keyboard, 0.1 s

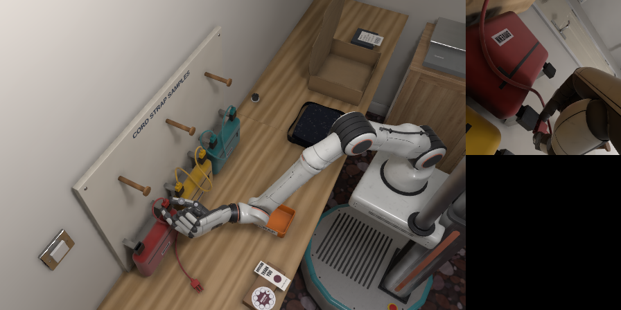R -208 1146 632, -86 -24 45, -47 0 -88, 6, tips 17 51 175, 21 92 179, 10 64 89, -14 61 79, -31 59 72. Camera 1368, 0 81 59, 100 0 0

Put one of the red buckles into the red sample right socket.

> r2 s2 x6 thumb -1 -5 2 index -2 9 4
